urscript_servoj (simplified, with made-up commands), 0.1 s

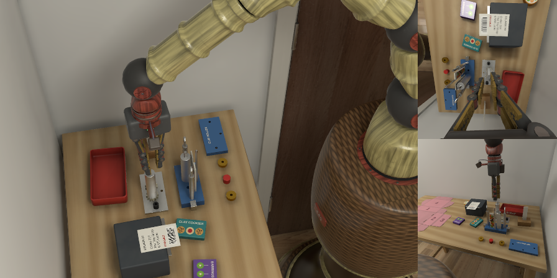R joints 17 15 31 89 0 45 76, 580 -165 162, 0 0 -100, 100 -4 0, 17. Torso joints 249. Camera 749 713 1359, -21 -59 -78, -95 32 0
servoj([0.2946, 0.2601, 0.5413, 1.5485, 0.0029, 0.7900, 1.3191])
rq_move(223)
set_torso([0.249])

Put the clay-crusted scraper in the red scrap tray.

servoj([0.2966, 0.2262, 0.5500, 1.5832, 0.0011, 0.7816, 0.8823])
